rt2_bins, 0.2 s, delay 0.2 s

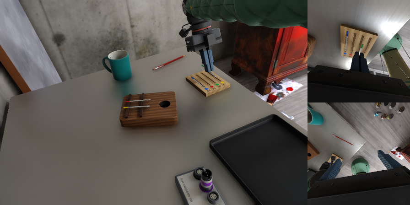R 896 -166 1145, 0 0 -100, 0 -100 0, 110. L 758 74 915, -24 27 -93, -75 -66 0, 3. Camera 744 758 1314, 25 -74 -62, -97 -24 -11

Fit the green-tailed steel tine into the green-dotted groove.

0 128 128 128 128 128 128 0 128 128 127 128 128 128 255
